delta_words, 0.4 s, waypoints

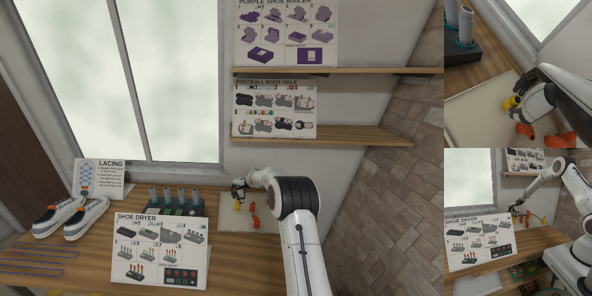R 102 757 758, 0 100 -1, -38 0 93, 45, tips 21 34 177, 34 99 178, 9 100 178, -14 57 93, -30 56 84. Base. Camera 853, 0 46 89, 100 0 0

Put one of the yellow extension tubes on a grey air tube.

R right 1 down 24 near 1 tipaway 0 open 1t500500500i500500500r500500500l500500500 B500500500
